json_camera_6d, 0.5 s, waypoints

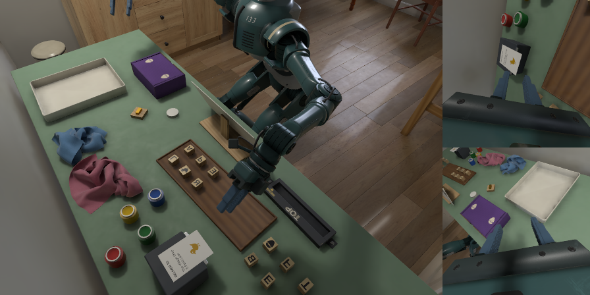R -434 -581 1253, -8 100 0, -99 -8 9, 60. L 13 146 713, -59 79 19, 52 18 84, 29. Base. Camera 788, -1 -65 -76
{"right": {"position": [-0.434, -0.581, 1.253], "rotation": [-0.089, -0.004, -0.996, -0.993, -0.082, 0.090], "gripper": 0.060}, "left": {"position": [0.013, 0.146, 0.713], "rotation": [-0.623, -0.589, 0.514, 0.516, 0.185, 0.837], "gripper": 0.029}, "base": [0.000, 0.000, 0.000]}

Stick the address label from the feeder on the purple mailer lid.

{"right": {"position": [-0.434, -0.581, 1.253], "rotation": [-0.089, -0.004, -0.996, -0.993, -0.082, 0.089], "gripper": 0.060}, "left": {"position": [0.013, 0.145, 0.713], "rotation": [-0.620, -0.596, 0.510, 0.517, 0.178, 0.837], "gripper": 0.029}, "base": [0.007, 0.034, -0.043]}
